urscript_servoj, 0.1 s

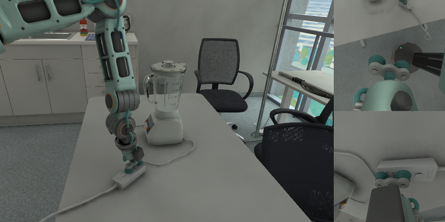R joints 108 28 -25 114 -18 22 73, 371 -500 780, 23 -12 -97, -91 32 -26, 0. L joints 143 19 65 101 39 -49 101, 460 -4 1255, -3 -42 -91, -100 7 0, 40. Torso joints 720. Camera -236 -748 1303, 88 21 -43, 25 -97 3
servoj([1.8896, 0.4878, -0.4421, 1.9852, -0.3147, 0.3795, 1.2771]) # right
rq_move(255) # right
servoj([2.4956, 0.3337, 1.1345, 1.7631, 0.6758, -0.8600, 1.7613]) # left
rq_move(0) # left
set_torso([0.720])

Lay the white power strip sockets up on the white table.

servoj([1.9104, 0.4909, -0.4553, 2.0074, -0.3222, 0.3981, 1.2629]) # right
rq_move(0) # right
servoj([2.4962, 0.3349, 1.1348, 1.7646, 0.6758, -0.8596, 1.7616]) # left
